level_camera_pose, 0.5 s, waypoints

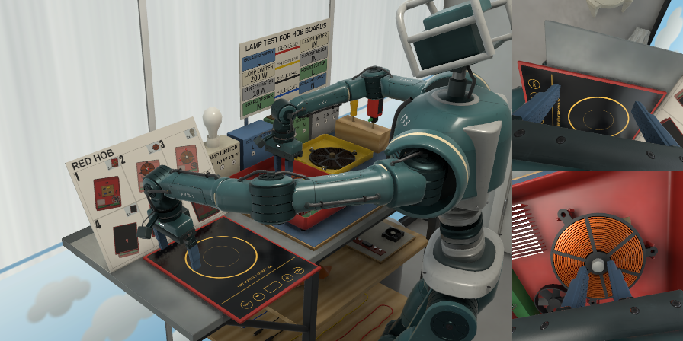R 81 906 1708, 1 100 0, -72 1 70, 30. L -181 864 1236, 12 98 13, -71 0 70, 110. Base. Camera 986, 0 46 89, 100 0 0
R520727677501600500428501570030 L455716559512598513429500570110 B500500500

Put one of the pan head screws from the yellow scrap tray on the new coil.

R552724712501600500428501570022
